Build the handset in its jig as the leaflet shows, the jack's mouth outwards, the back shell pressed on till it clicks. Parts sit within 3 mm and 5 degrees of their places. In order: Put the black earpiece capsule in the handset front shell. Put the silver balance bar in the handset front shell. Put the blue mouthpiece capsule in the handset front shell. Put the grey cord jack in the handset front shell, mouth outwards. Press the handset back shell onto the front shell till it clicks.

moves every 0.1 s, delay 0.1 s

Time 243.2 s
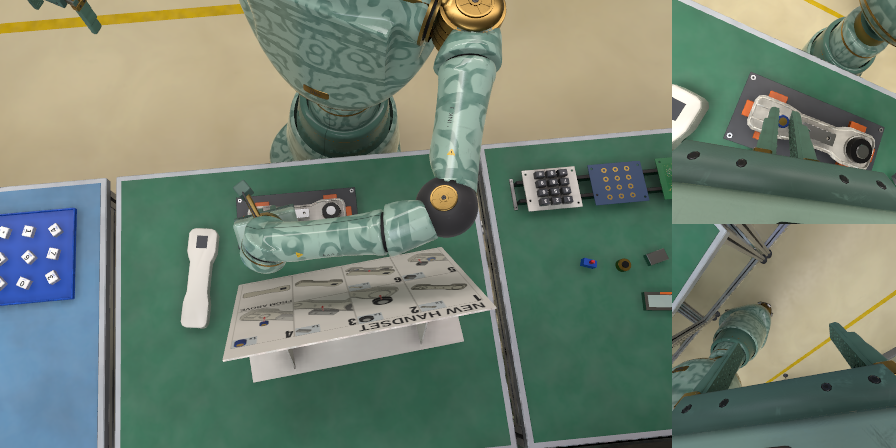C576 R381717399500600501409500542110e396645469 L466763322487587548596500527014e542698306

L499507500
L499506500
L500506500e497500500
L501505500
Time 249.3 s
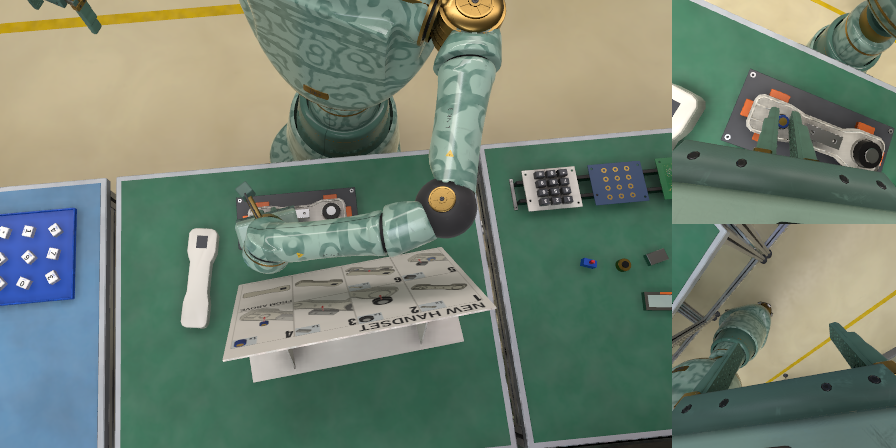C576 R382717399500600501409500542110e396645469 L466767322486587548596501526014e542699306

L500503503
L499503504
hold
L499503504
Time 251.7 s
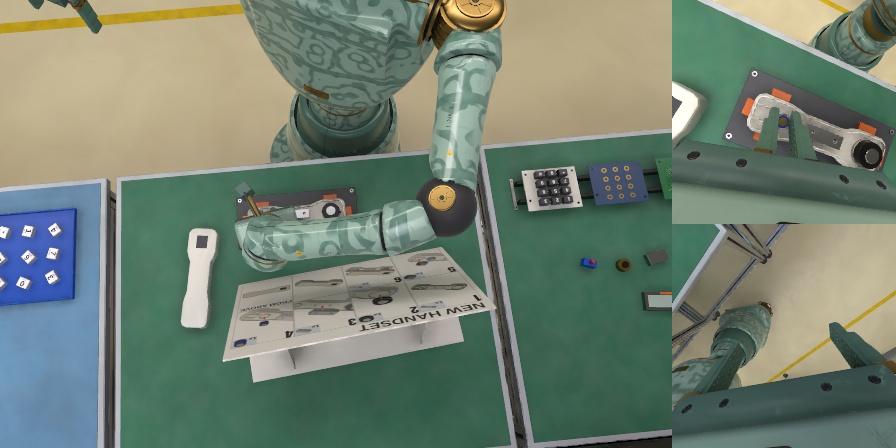C576 R382717400500600501409500542110e396645469 L465767322486588546596501528014e542699306

L500502500
hold
L500503500
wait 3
L500502501
hold
L501503502
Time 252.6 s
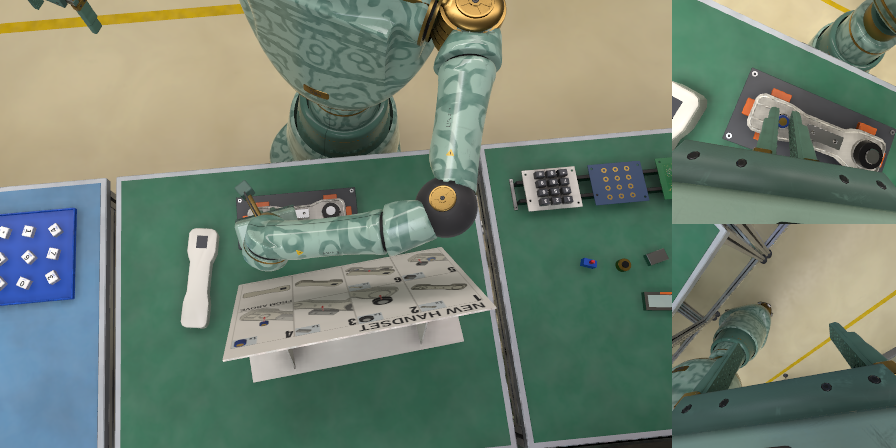C576 R382717399500600501409500542110e396645469 L465767322486588546596501528014e542699306

L502503502
L502503503
L503503503
L504503503
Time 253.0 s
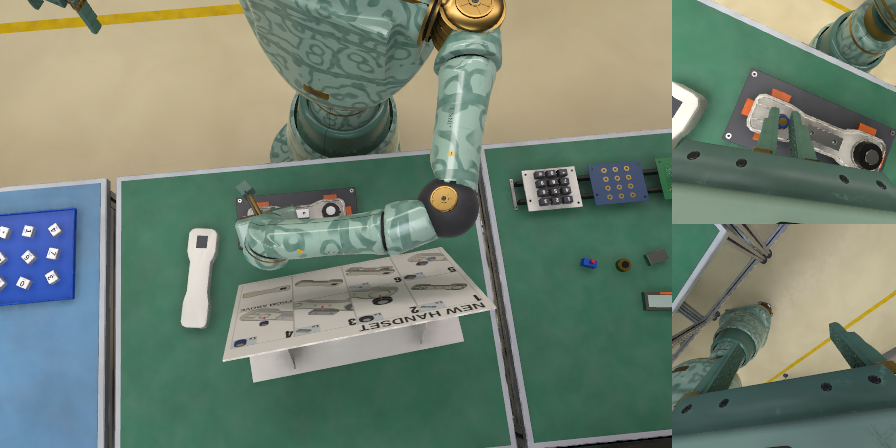C576 R381717399500600501409500542110e396645469 L466767322485588545596502528014e543699306

L504503501
L505503501
L505503502
L507503501
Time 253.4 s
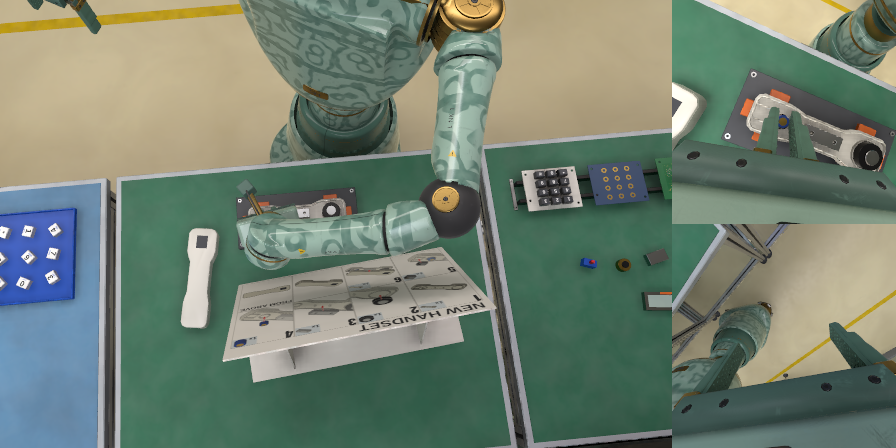C576 R381717400500600501409500542110e396645469 L466767322484588545596502528014e544699306

L508504500
L506504500
L504504500499499497500
L502504499
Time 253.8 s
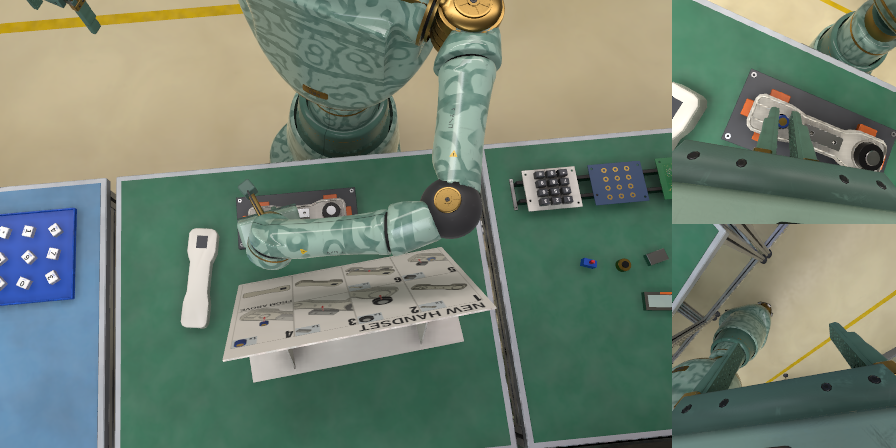C576 R381717400500600501409500542110e396645469 L466767322484587546596503528014e544699306

L500504499500499498500
L499504499500498499500
L498504500
L499503500
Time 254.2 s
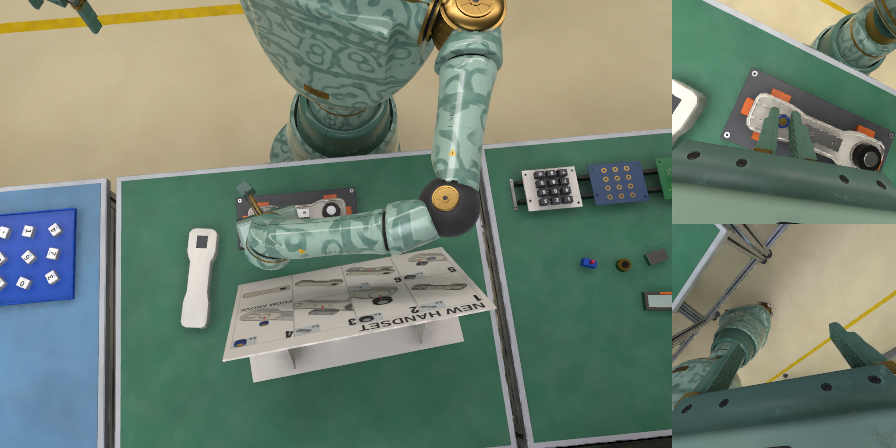C576 R382717399500600501409500542110e396645468 L466767322484588545595501531014e543699306

hold
hold
hold
L501502500
L501503499
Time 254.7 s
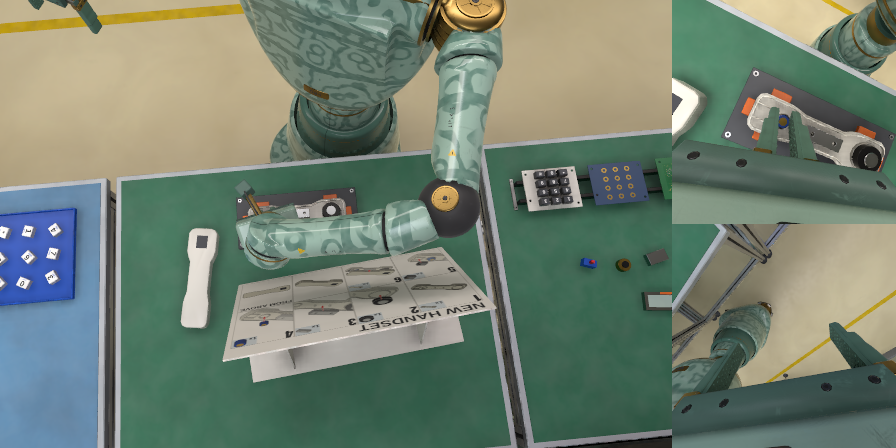C576 R382717399500600501409500542110e396645469 L465767322484588545595501531014e543699306

L502503498
hold
L502503497
L503503497
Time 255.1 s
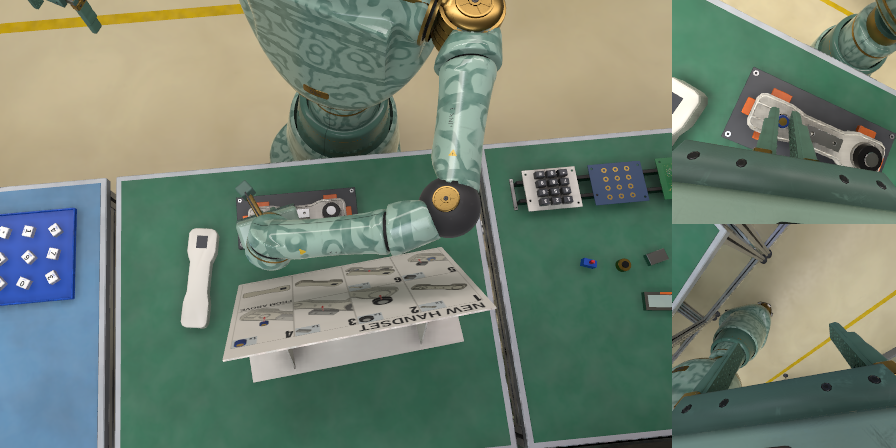C576 R381717400500600501409500542110e396645469 L466767322484588545595502531014e544699306

L503503496
L502503495
L502503494
L502503493
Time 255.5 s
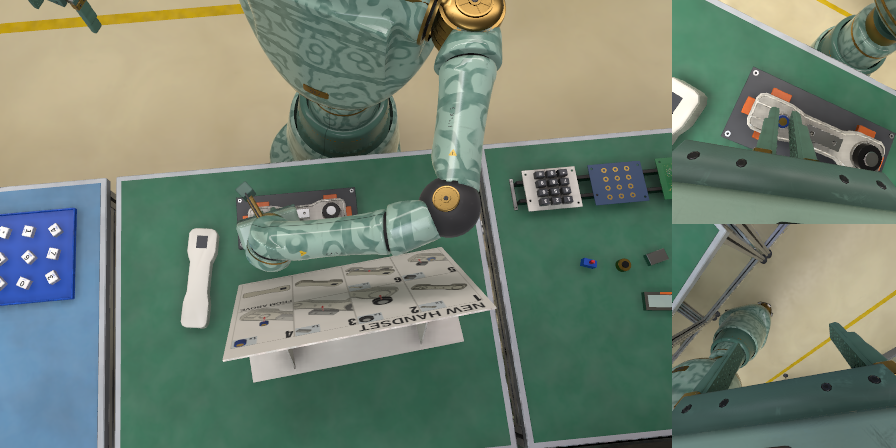C576 R381717400500600500409500542110e396645469 L466767322484587546595501531014e544699306

hold
L502503494
L502503496
L501503498
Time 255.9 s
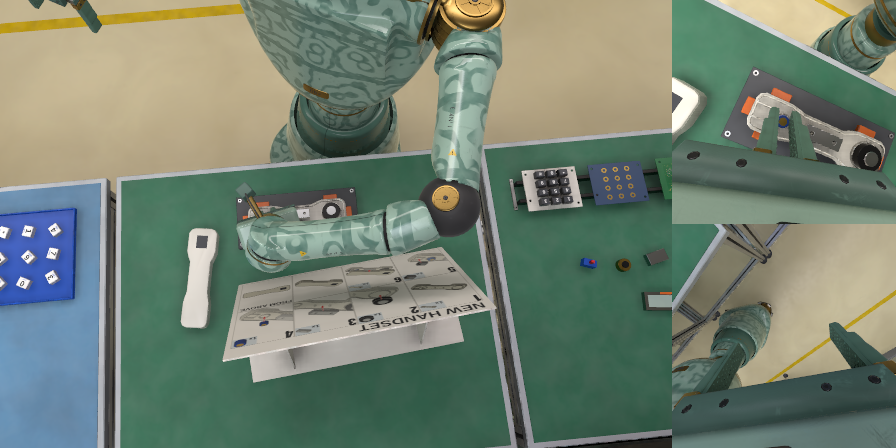C576 R382717400500600500409500542110e396645469 L466767322484587546595501531014e543699306

L501503499
L501503501
L501503502
hold
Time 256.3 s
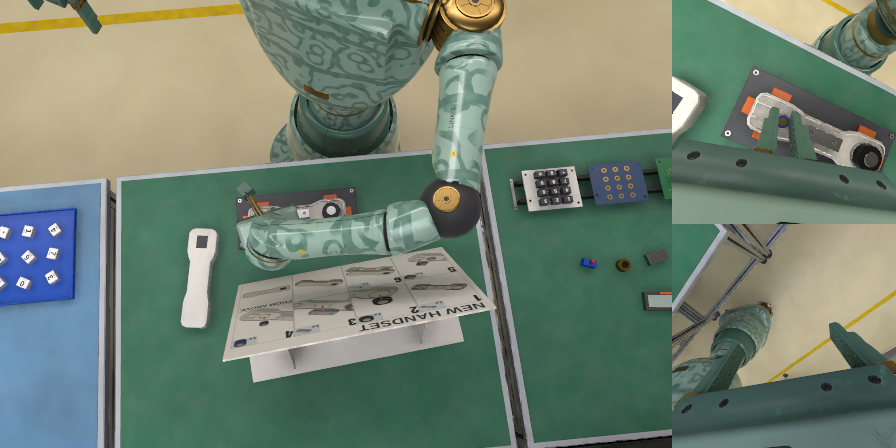C576 R382717399500600501409500542110e396645469 L466767322484588545595502531014e544699306

L500503502
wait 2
L500502500
L499503500
L498503500
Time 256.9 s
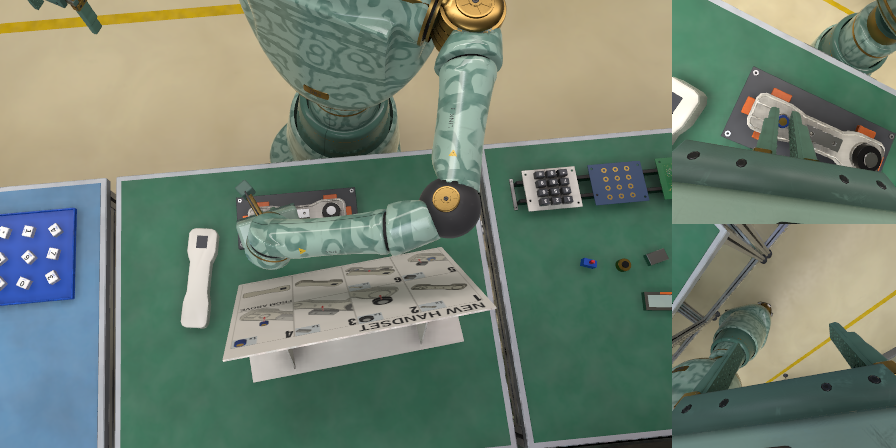C576 R382717399500600501409500542110e396645469 L466767322484588545595501531014e543699306

hold
L498503499
L497503498
hold
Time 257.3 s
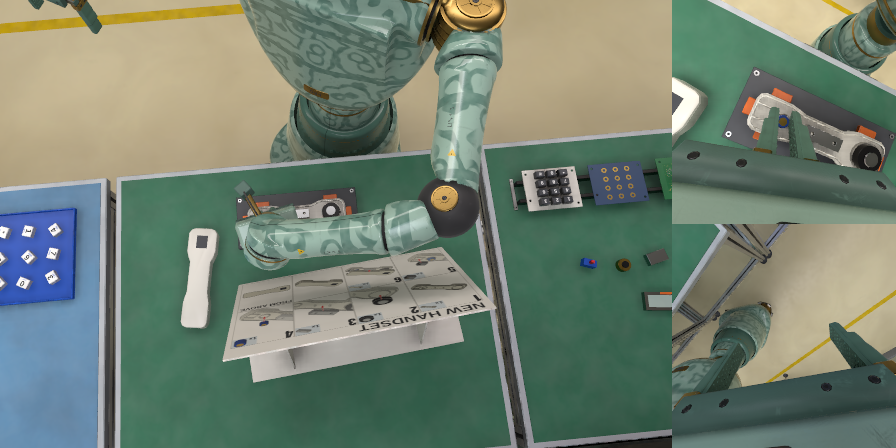C576 R382717400500600501409500542110e396645469 L465767322484588545595501531014e543699306

L497502499
L495502498
hold
L495502499499499501500
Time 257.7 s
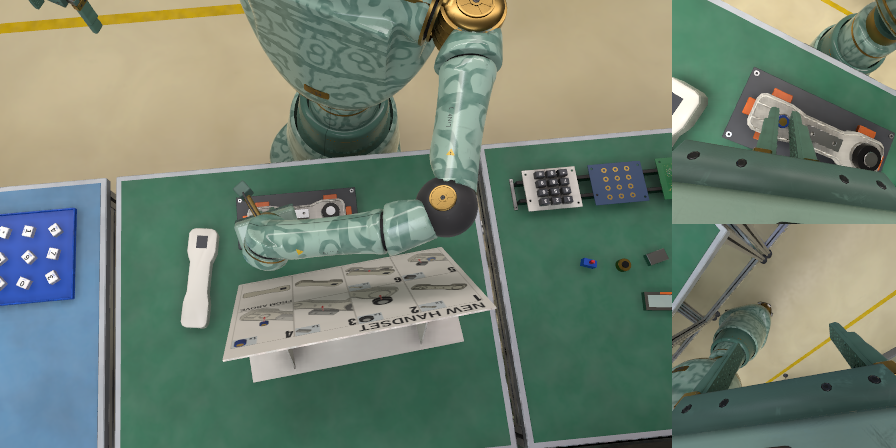C576 R382717400500600501409500542110e396645469 L465767322485588545595500531014e542699306

L496502499
L498502500499500501500
L500502501499501501500
L502502501
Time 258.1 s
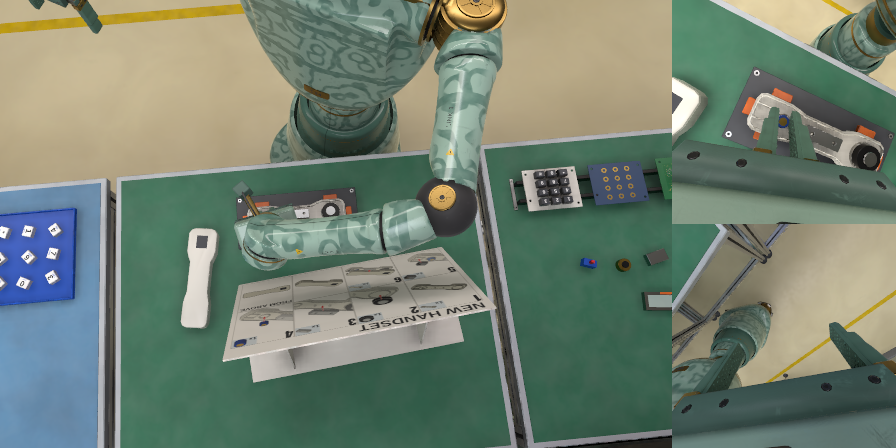C576 R382717400500600501409500542110e396645469 L465767322485588545595500531014e542699306

L503502502500501501500
hold
L503503501
hold
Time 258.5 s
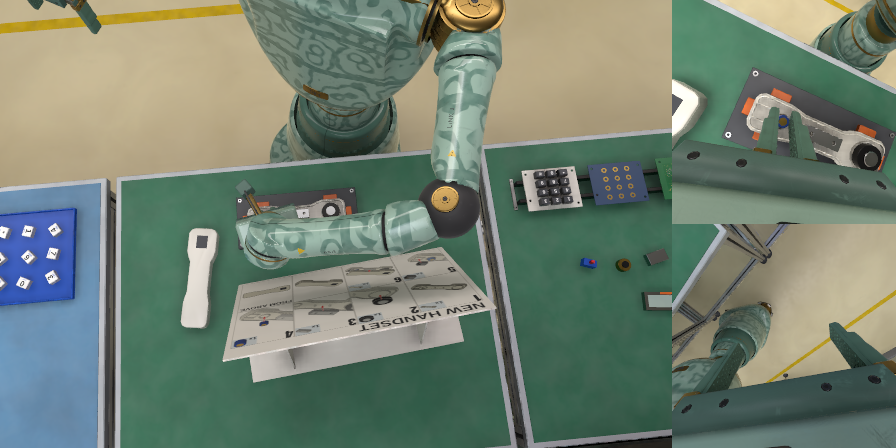C576 R381717400500600501409500542110e396645469 L466767322484588545595502530014e543699306

L501503500
L501503501
L501503502
L500503502
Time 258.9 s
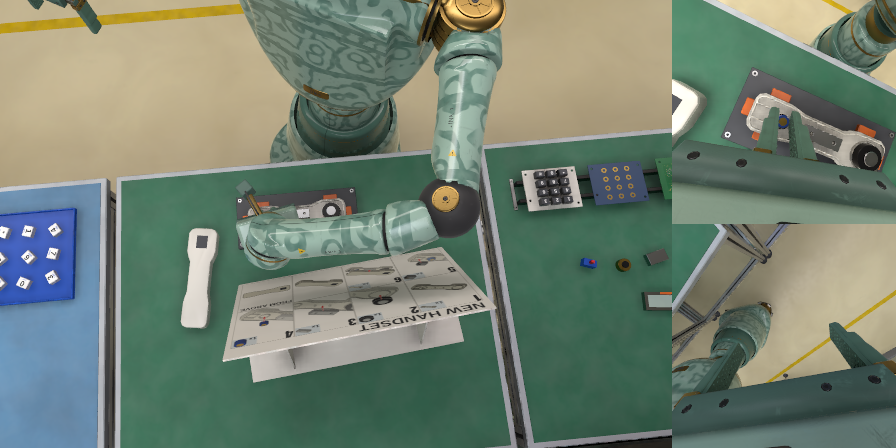C576 R382717400500600501409500542110e396645469 L466767322484588545595502530014e543699306

L499503502
L499503504
L499503505
L499503505
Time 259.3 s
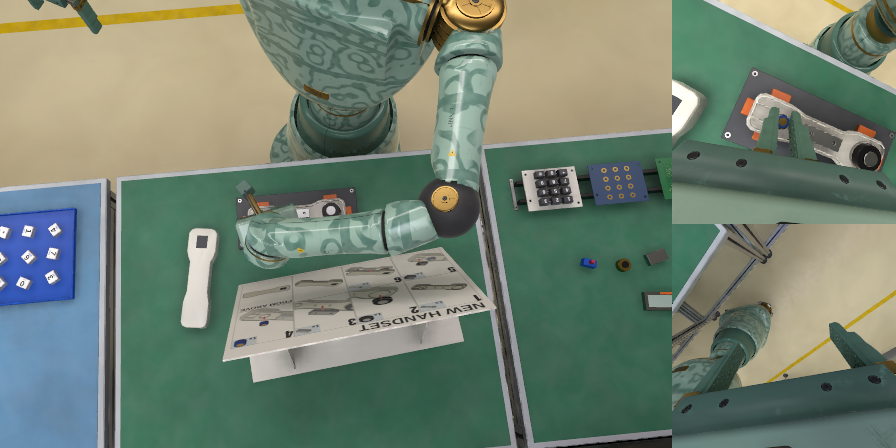C576 R382717399500600501409500542110e396645469 L466767322485588545595501530014e543699306

L498503505
L498503507
L499503508
L499503509
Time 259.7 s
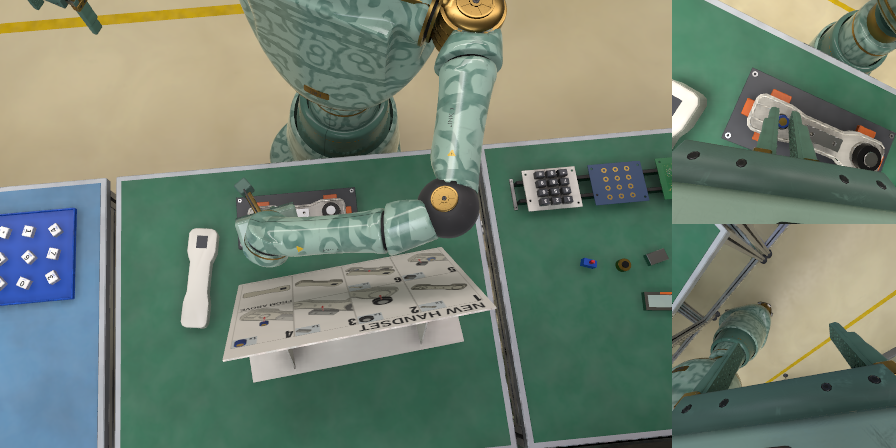C576 R382717399500600501409500542110e396645469 L465767322485589544595501530014e543698306

L500503508
L500503506502500500500
L501503503
L501503501
